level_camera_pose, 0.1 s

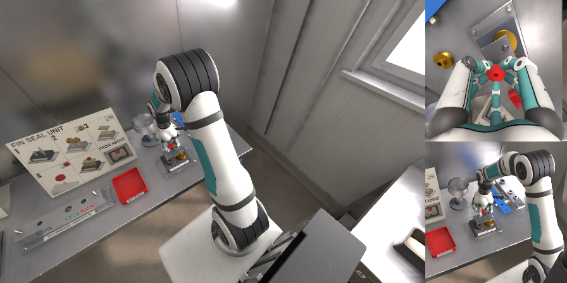R -216 710 557, 0 100 0, -74 0 -67, 29, tips 0 -23 146, 22 -7 146, 14 18 146, -13 18 146, -23 -6 147. Camera 831, 0 77 63, 100 0 0
R446678389500600500426500433029t500500500i500500500m500500500r500500500l500500500

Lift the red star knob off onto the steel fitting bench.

R446678389500600500425500433014t500518490i474503485m484481486r516482486l527504485
